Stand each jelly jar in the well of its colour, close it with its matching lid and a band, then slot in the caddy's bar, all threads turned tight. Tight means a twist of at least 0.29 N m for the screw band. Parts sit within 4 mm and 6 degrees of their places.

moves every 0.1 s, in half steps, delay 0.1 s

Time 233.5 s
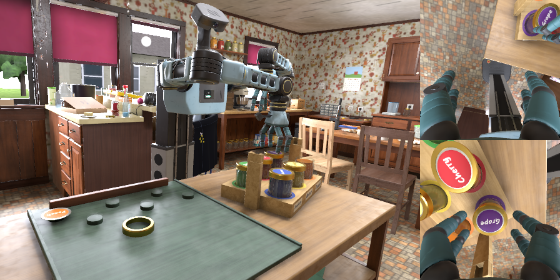C511 R561551501500600500450500587076t519454631i519546631m481546631r481454631e494486465 L559520556500600500442500419112t519566631i519434631m481434631r481566631e594477622

R498500502500366500500
R498500500500366500500
R498502500500370500500
R502510502500380500500
R506520502500398498500
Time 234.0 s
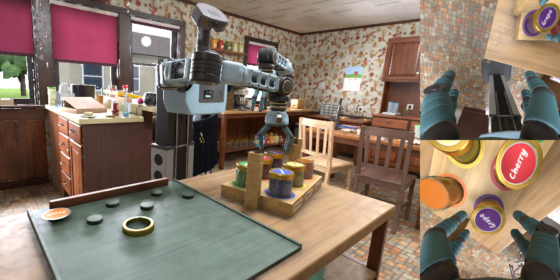C511 R561551501500600500400500506076t519454631i519546631m481546631r481454631e494486465 L559520556500600500442500419112t519566631i519434631m481434631r481566631e594477622

R506528504500426498500
R504530502500454498500
hold
R500510500500492500500
hold
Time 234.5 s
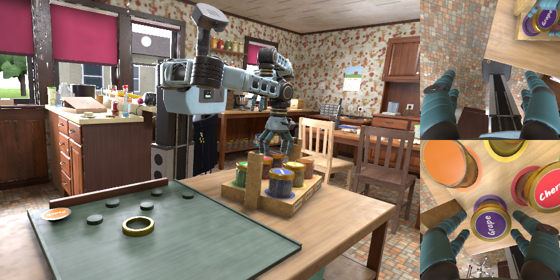C511 R563556501501600500407501462076t519454631i519546631m481546631r481454631e495490465 L559520556500600500442500419112t519566631i519434631m481434631r481566631e594477622

hold
hold
Rt500506500i500494500m500494500r500506500
R496498502500502500500t500512500i500488500m500488500r500512500
R496498502500504500500t500512500i500488500m500488500r500512500
R498498502500506500500t500512500i500488500m500493500r500512500
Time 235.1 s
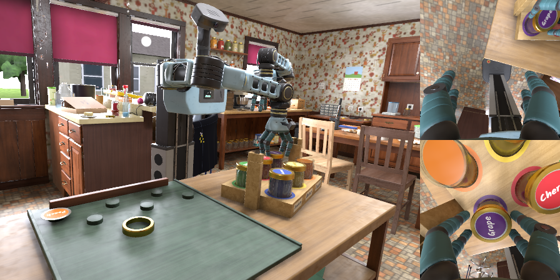C511 R562557501500600500407500463059t519463631i519538631m481539631r481462631e495490465 L559520556500600500442500419112t519566631i519434631m481434631r481566631e594477622

R498500500500506500500t500505499i500491499m500490499r500509499
R498504500500506500500t500519496i500470493m500469493r500529493
R498510500500506500500t500531490i500452481m500450481r500546481
R498516500500506500500t499534488i500448476m500446476r500550476
R498520500500506500500t499533488m500447476r500550476
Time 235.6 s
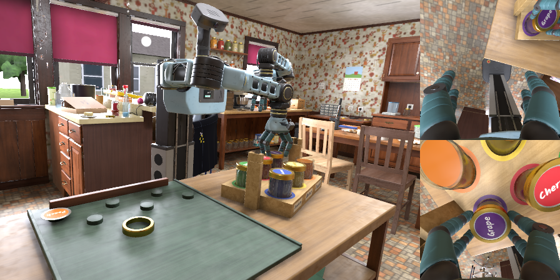C511 R562557501500600500406500467053t520467630i519536631m481538631r481465631e496490466 L558520556500600500442500419112t519566631i519434631m481434631r481566631e594477622

R498522500500506500500
R498524500500506500500m500448477
R498526500500506500500r500549477
R498528500500508500500
R498528500500508500500
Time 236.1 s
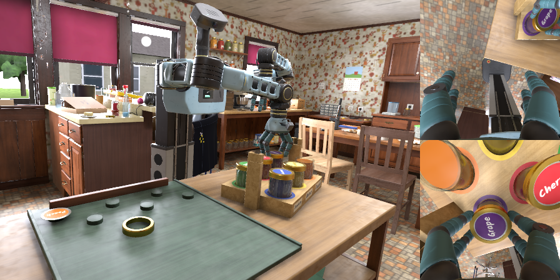C511 R562557501500600500404500471053t520467630i519536631m481537631r481466630e496490466 L558520556500600500442500419112t519566631i519434631m481434631r481566631e594477622

R498526500500508500500
R498528500500508500500
R498528500500510500500
R498528500500512500500
R498526500500512500500
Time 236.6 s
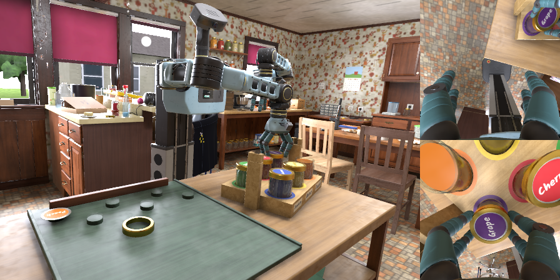C511 R563557501501600499403501476053t520467630i519536631m481537631r481466630e496490466 L558520556500600500442500419112t519566631i519434631m481434631r481566631e594477622

R498526500500512500500
R498528500502514500500
R498528500502518500500
R500500500500498500500
hold
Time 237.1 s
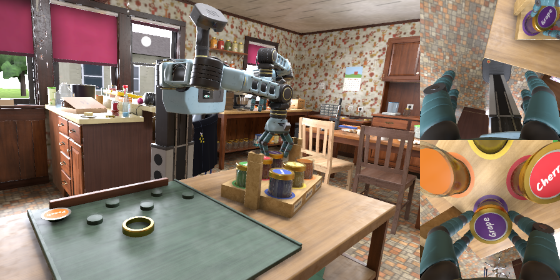C511 R562557501501600500402501483053t520467630i519536631m481537631r481466630e496491466 L558520556500600500442500419112t519566631i519434631m481434631r481566631e594477622

hold
R500502500
hold
Rt499518496i500469492m500468492r500529492
R498500500t500502500i500497500m500497500r500503500
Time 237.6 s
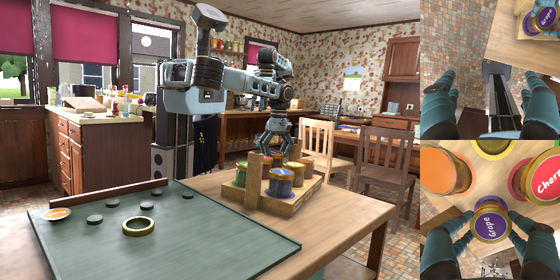C511 R563557501501600500402501479053t520467630i519536631m481538631r481466630e496490466 L558519556500600500442500419112t519566631i519434631m481434631r481566631e594477622

R498496500t500498500i500502500m500502500r500498500
R496494500t500496500i500504500m500504500r500496500
R494482498t500493500i500505500m500506500r500493500
R490462497t499492501i500505500m500505500r500493500
R475448488500504500500t499495501i500502500m500503500r500495500
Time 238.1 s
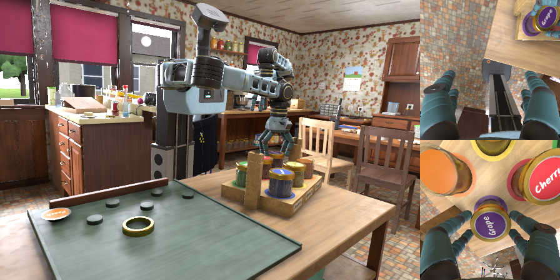C511 R562556501501600500402501479064t520461630i519541631m481543631r481461631e495490465 L559520556500600500442500419112t519566631i519434631m481434631r481566631e594477622

R450442470500510500500m500498500
R422450452500518500500i500499500r500500501
R399462437500524500500
R386480428500526502500
R382494427500528502500
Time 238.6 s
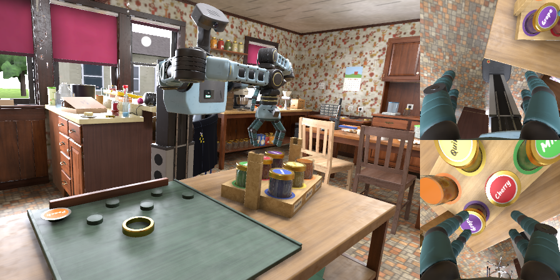C511 R547545491502600499400502491069t519458631i519542631m481542631r481458631e477485457 L559520556500600500442500419112t519566631i519434631m481434631r481566631e594477622

R380504427500528502500
R380510427500528502500
R380512427500528502500
R380512427500528504500
R380514427500528504500
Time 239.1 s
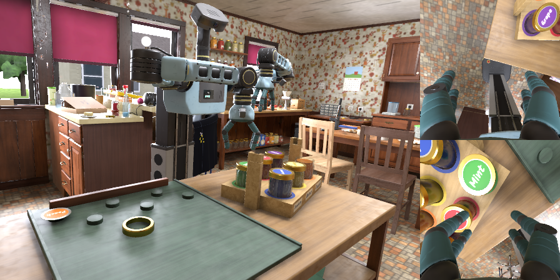C511 R521546475502600500401502512069t519458631i519542631m481542631r481458632e446489456 L558520555500600500442500419112t519566631i519434631m481434631r481566631e594477622

R380514427500528502500
R380518427500528502500
R382520427498528502500
R382524427498526502500
R382524427498526502500e409518567 Le500500498
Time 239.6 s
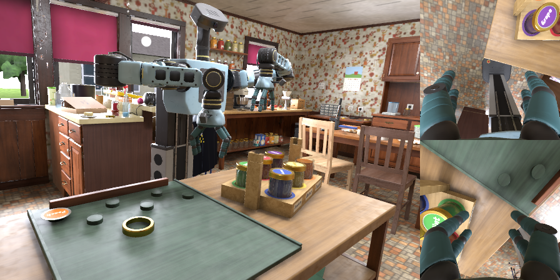C511 R496550459501600500405501532069t519458631i519542631m481542631r481458632e419492467 L558520555500600500442500419112t519566631i519434631m481434631r481566631e594477622

R382524427500528502500e419520568
R382526429500528502500
R382526429500528502500
R382526429498526502500
R380524429498528502500e464508549
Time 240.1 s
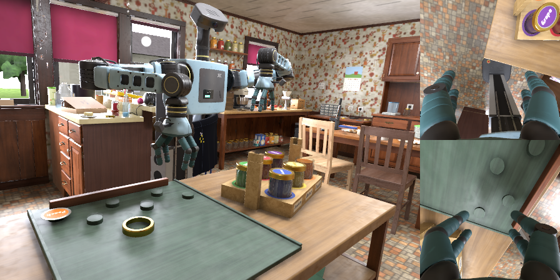C511 R474555445501600500412501548069t519458631i519542631m481542631r481458632e406495479 L558520555500600500442500419112t519566631i519434631m481434631r481566631e594477622

R380524427498528502500
R382524427498528502500
R382524427498528502500
R382524429498528502500e491504515
R380524429498528502500e496506506
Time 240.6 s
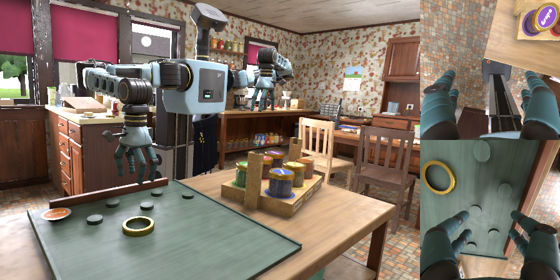C511 R446561427501600500426500567069t519458631i519542631m481542631r481458632e400496488 L558520555500600500442500419112t519566631i519434631m481434631r481566631e594477622

R380524429498526502500e504510496
R380524427498526502500
R382524427498526502500
R386522430498526502500
R399524437498524502500
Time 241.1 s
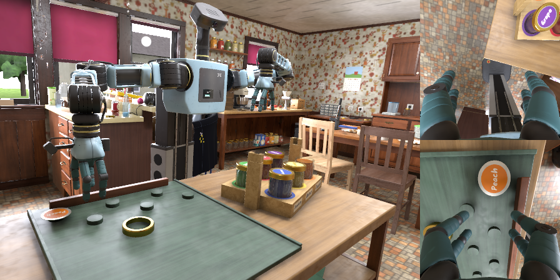C511 R421567412501600501440500580069t519458631i519542631m481542631r481458632e402496484 L558520555500600500442500419112t519566631i519434631m481434631r481566631e595476622

R422526454498520502500e527506464
R448524470e522506472
R471516486496506502500e511506485
R488506495e504502496
hold
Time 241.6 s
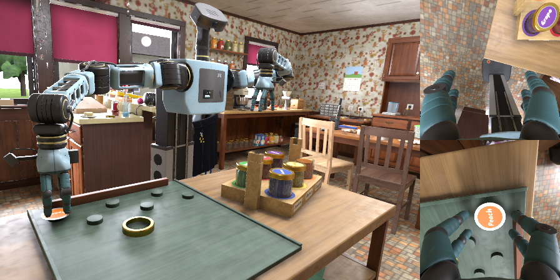C511 R410571405500600500447500585069t519458631i519542631m481542631r481458632e406497479 L558520555500600500442500419112t519566631i519434631m481434631r481566631e594477622

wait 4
R500498504
hold
hold
hold
Rt500503500i500496500m500496500r500503500
Rt500512499i500481498m500482498r500518498
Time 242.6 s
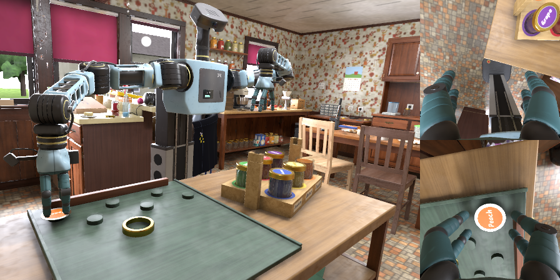C511 R410571405500600499447500585068t519458631i519542631m481542631r481458632e406497479 L558520555500600500442500419112t519566631i519434631m481434631r481566631e594477622

Rt500505500i500493500m500493500r500506500
Rt500499500i500501500m500501500r500499500
Rr500493500
hold
Ri500503500m500503500
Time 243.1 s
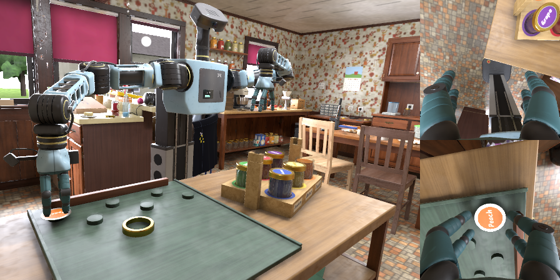C511 R410571405500600499447500585060t519461631i519537631m481537631r481463631e406497479 L558520555500600500442500419112t519566631i519434631m481434631r481566631e594477622

hold
R498502504
R500510504
R500520504502502500500
R500526502
R500526502500500500500
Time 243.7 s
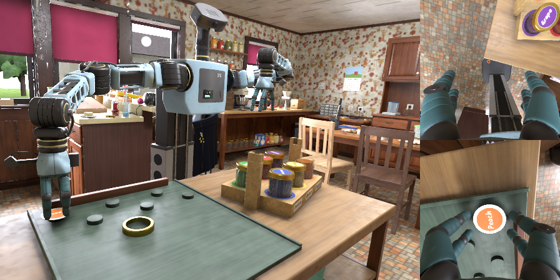C511 R410574405500600500448500585062t519461631i519539631m481539631r481461631e406497479 L558520555500600500442500419112t519566631i519434631m481434631r481566631e594477622

R500520502
hold
R498504504
hold
hold
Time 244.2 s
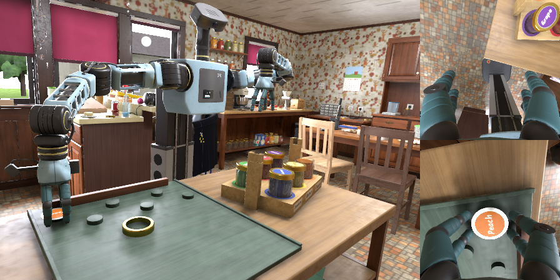C511 R410577405500600500448500585062t519461631i519539631m481539631r481461631e407498478 L558520555500600500442500419112t519566631i519434631m481434631r481566631e594477622

hold
R500498502500498500500t500505500i500495500m500495500r500505500
R500498502500496500500
R500498502500496500500t500505500i500495500m500495500r500505500
R500498504500496500500t500505500i500495500m500495500r500505500
R500498504500494500500t500501500i500499500m500498500r500502500
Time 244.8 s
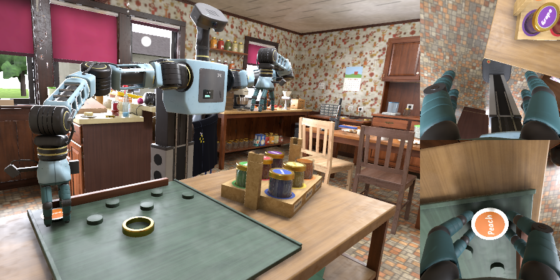C511 R410578405500600500446500584053t519466631i519534631m481535631r481465631e407498478 L558520555500600500442500419112t519566631i519434631m481434631r481566631e594477622

R500496504500494500500i500499500
R500496502500492500500m500499500
R502494504500490500500
R511480507500490500500
R525464514500490500500
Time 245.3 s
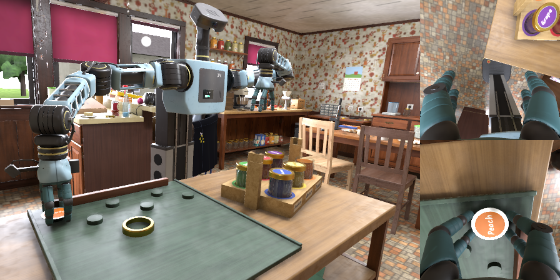C511 R411577405500600500441500580053t519465631i519534631m481535631r481466631e407497478 L558520555500600500442500419112t519566631i519434631m481434631r481566631e594477622

R554454530500488500500e476500530
R584454544500482500500
R604460552500478500500
R615466557500476498500
R621470559502476498500e493498511
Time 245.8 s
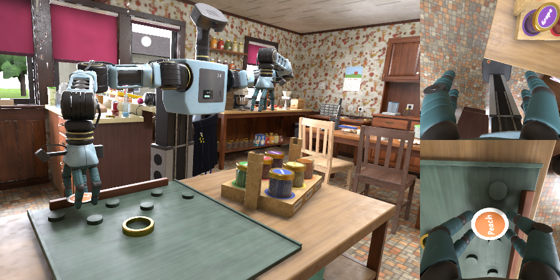C511 R428568413499600499431500572053t519465631i519534631m481535631r481466631e402496484 L558520555500600500442500419112t519566631i519434631m481434631r481566631e594477622

R621472559502476498500
R623470559502476498500
R621472561502476498500
R623472561502476498500
R621472561502474500500e526500468
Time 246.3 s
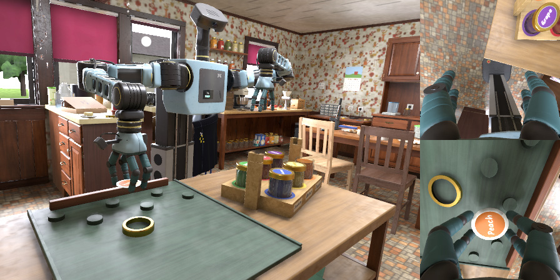C511 R454562425500600499419500559053t519465631i519534631m481535631r481466631e404495482 L558520555500600500442500419112t519566631i519434631m481434631r481566631e594477622

R623472561502474500500
R621472561502474500500
R621472559502476498500
R621472559502476498500
R621470559500476498500
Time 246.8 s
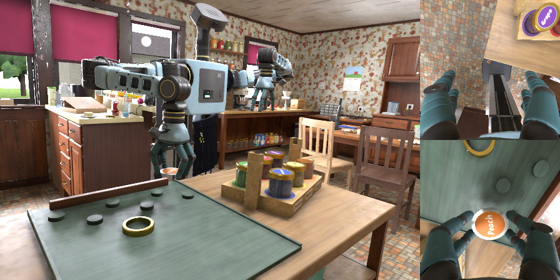C511 R480556437499600500410500543053t519465631i519534631m481535631r481466631e413494472 L558520555500600500442500419112t519566631i519434631m481434631r481566631e594477622

R621472561500474498500
R621472561500474498500
R621474561502474498500
R621478559502476500500
R623484561502476500500e611480457
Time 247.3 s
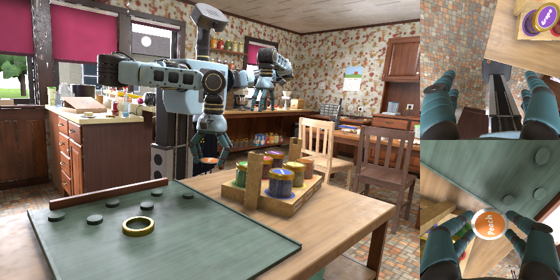C511 R507550449499600500403500525053t519465631i519534631m481535631r481466631e431491460 L558520555500600500442500419112t519566631i519434631m481434631r481566631e594477622

R623488561500476498500e618474467
R623490561500474498500e622478475
R621490559500476498500e623484485
R621490559500474498500e626486494
R621492559500476498500
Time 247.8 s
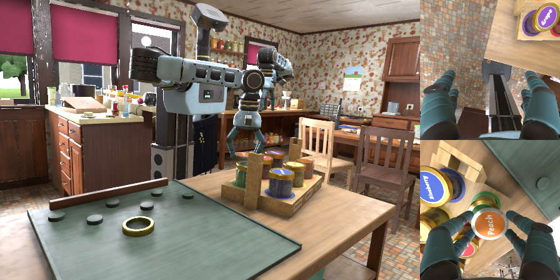C511 R533548461499600500400499506053t519465631i519534631m481535631r481466631e458487455 L558520555500600500442500419112t519566631i519434631m481434631r481566631e594476622

R623492559500474498500
R623492561500476498500
R623492561500474498500
R623494559500474498500 L498500502
R621498559500474496500
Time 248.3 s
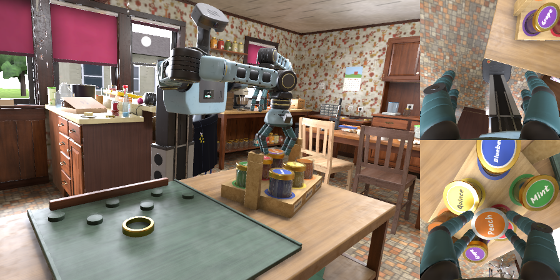C511 R560547474499600500401499487053t519465631i519534631m481535631r481466631e485486460 L559520555500600500442500419112t519566631i519434631m481434631r481566631e594477622

R619504557500476496500
R612510554500478496500
R594516545500482498500
R569520533500486498500
R540516519
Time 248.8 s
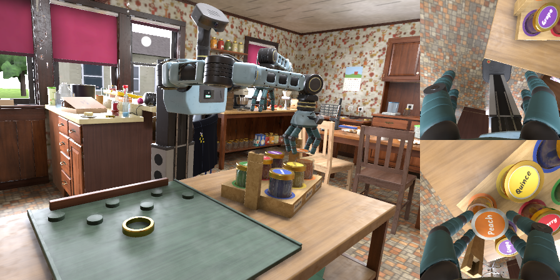C511 R583549485499600500404499472053t519465631i519534631m481535631r481466631e507489475 L559520556500600500442500419112t519566631i519434631m481434631r481566631e594477622

hold
hold
R496500498500498498500
hold
hold
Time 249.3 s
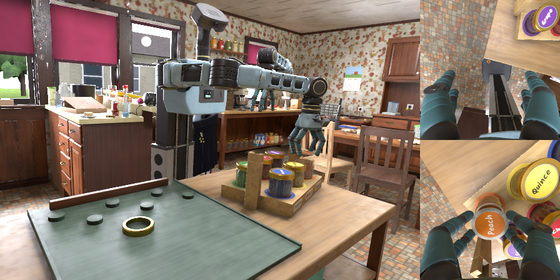C511 R585551486500600500405500470053t519465631i519534631m481535631r481466631e509489477 L558520556500600500442500419112t519566631i519434631m481434631r481566631e594477622

R498508500
R498516498
R498522498
R496522498
R496518500
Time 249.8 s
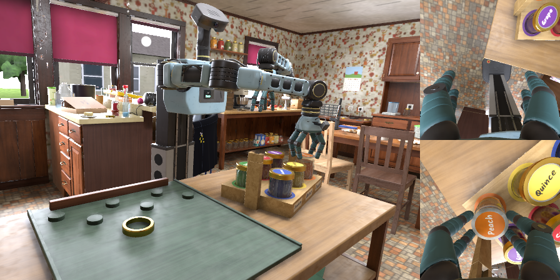C511 R585554485500600500405500470053t519465631i519534631m481535631r481466631e509491477 L559520556500600500442500419112t519566631i519434631m481434631r481566631e594477622

R498512500
R498506502
hold
hold
hold
hold
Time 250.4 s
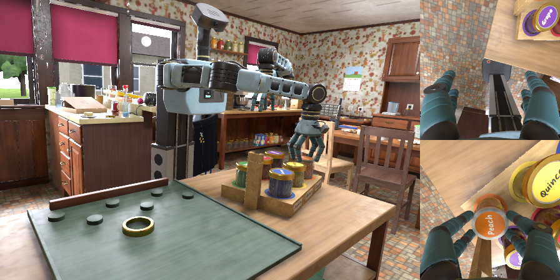C511 R585556485500600500405500470053t519465631i519534631m481535631r481466631e509492477 L559520556500600500442500419112t519566631i519434631m481434631r481566631e594477622

hold
R496498498
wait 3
R496502500r500501500
Rm500499500r500501500
R496498500t500499500i500501500m500501500r500499500
R496490498t500496500i500504500m500504500r500497500
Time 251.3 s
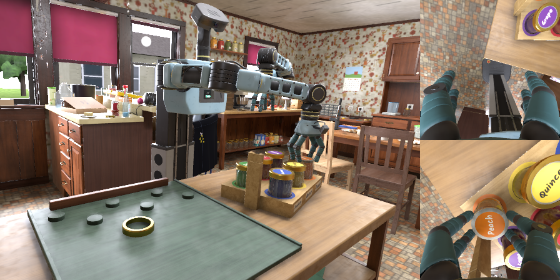C511 R585556485500600500405500470053t519465631i519534631m481535631r481466631e509492477 L559520556500600500442500419112t519566631i519434631m481434631r481566631e594477622

R487474493498498500500t500494500i500506500m500506500r500494500
R473460484498494500500t500491500i500509500m500509500r500490500
R445452464500484500500r500492500
R420454446500476500500
R400456429500472500500e409470433
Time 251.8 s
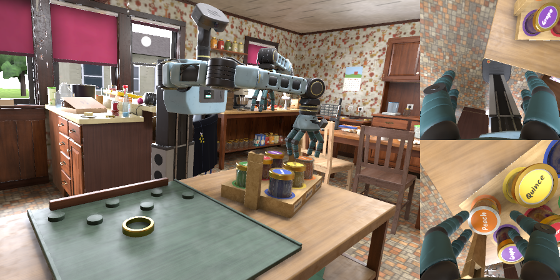C511 R580550481500600500406500465070t519456631i519543631m481543631r481457631e501488470 L559520556500600500442500419112t519566631i519434631m481434631r481566631e594477622

R392460424500470500500
R390462422502468502500
R390462424502468502500
R390462424500468502500
R390464424500468502500
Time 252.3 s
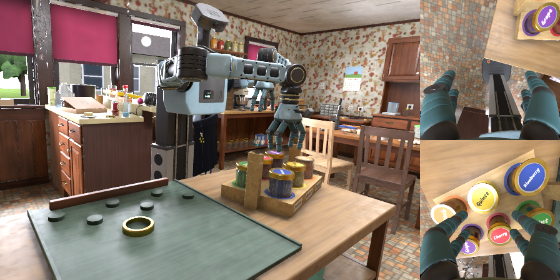C511 R557541465501600500417501444072t519456631i519544631m481544631r481456631e478484458 L558520555500600500442500419112t519566631i519434631m481434631r481566631e594477622

R388472422500468502500
R388482420500466502500
R386492420500466502500
R388500420500466502500
R386506422500466502500
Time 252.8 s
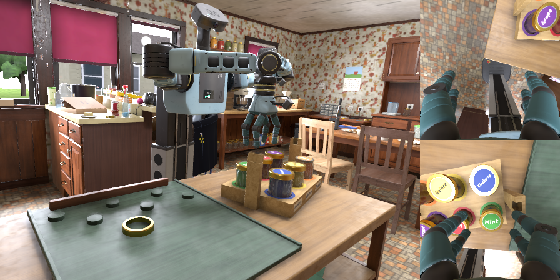C511 R533537448501600500433501426072t519456631i519544631m481544631r481456631e454485455 L558520555500600500442500419112t519566631i519434631m481434631r481566631e594477622

R388510422500468502500
R388512422500468502500
R388516422498468502500
R392528424498468502500
R394542428498468500500
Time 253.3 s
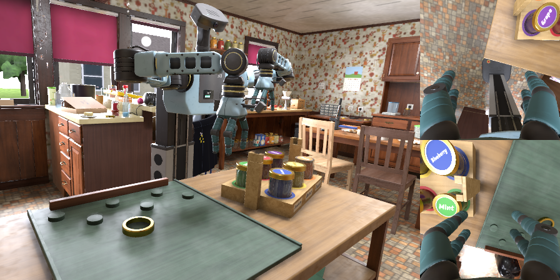C511 R512539433501600501451501413072t519456631i519544631m481544631r481456631e439488457 L558520555500600500442500419112t519566631i519434631m481434631r481566631e594477622

R398554429500470500500
R401560433500470500500
R403564433498472502500
R403564433498472502500
R403564433498472500500
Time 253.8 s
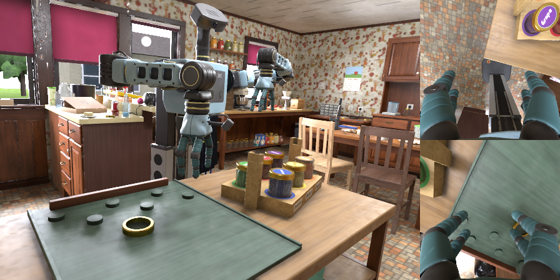C511 R488552415501600501474501403072t519456631i519544631m481544631r481456631e426492462 L558520555500600500442500419112t519566631i519434631m481434631r481566631e594477622

R403564433498470500500
R405564433498472500500
R409562437498472500500
R424552448498478500500
R441542460498482500500
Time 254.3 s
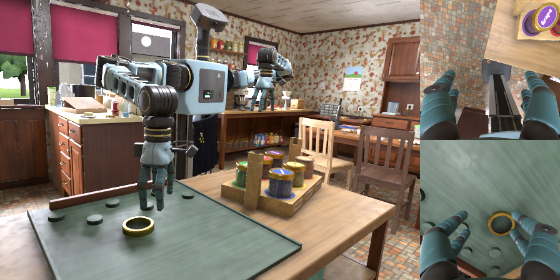C511 R467566401501600501495501400072t519456631i519544631m481544631r481456631e426494463 L558520555500600500442500419112t519566631i519434631m481434631r481566631e594477622

R466524478
hold
R496500500498498500500
hold
hold
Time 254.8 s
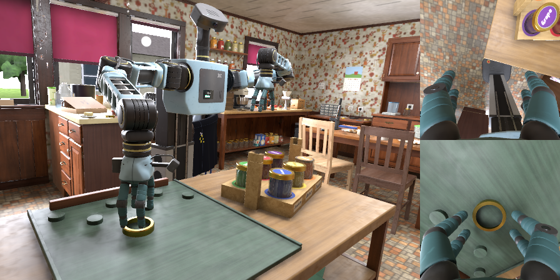C511 R461571396501600501501500400072t519456631i519544631m481544631r481456631e427494462 L558520555500600500442500419112t519566631i519434631m481434631r481566631e594477622

R502508504
R504520504
R504530504
R502532504
R500528504
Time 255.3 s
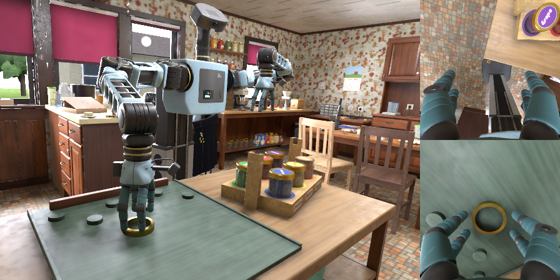C511 R461574396500600500501500400072t519456631i519544631m481544631r481456631e429495461 L558520555500600500442500419112t519566631i519434631m481434631r481566631e594477622

R498518504
R498508502
hold
R500500502
hold
